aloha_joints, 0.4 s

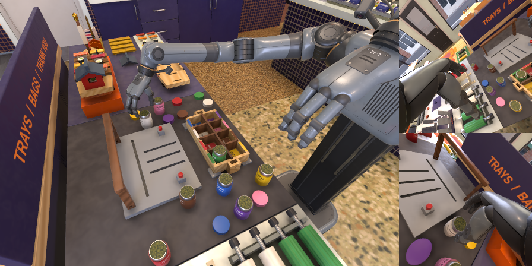R joints 56 52 -28 48 79 -66 -30, 730 -444 102, 0 1 -100, 91 41 1, 68, tips 17 4 124, 27 89 125, 6 89 125, -13 40 67. L joints 93 68 -51 129 84 -98 81, 483 72 375, 0 0 -100, -100 0 0, 96, tips 17 13 122, 29 -106 123, 6 -107 125, -18 -107 121. Torso joints 642. Base. Camera 791 221 620, -30 -62 -73, -90 43 1
[1.631, 1.185, -0.899, 2.252, 1.466, -1.711, 1.409, 1.00, 0.017, 0.013, 0.122, 0.029, -0.106, 0.123, 0.006, -0.107, 0.125, -0.018, -0.107, 0.121, 0.973, 0.914, -0.493, 0.846, 1.374, -1.146, -0.520, 0.70, 0.017, 0.004, 0.124, 0.027, 0.089, 0.125, 0.006, 0.089, 0.125, -0.013, 0.040, 0.067, 0.642, 0.000, 0.000, 0.000]

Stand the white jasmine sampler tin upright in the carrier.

[1.630, 1.185, -0.899, 2.251, 1.466, -1.711, 1.409, 1.00, 0.017, 0.013, 0.122, 0.029, -0.106, 0.123, 0.006, -0.107, 0.125, -0.018, -0.107, 0.121, 0.977, 0.909, -0.496, 0.836, 1.371, -1.140, -0.525, 0.70, 0.016, 0.005, 0.124, 0.027, 0.088, 0.125, 0.006, 0.089, 0.125, -0.013, 0.040, 0.067, 0.642, 0.000, 0.000, 0.000]
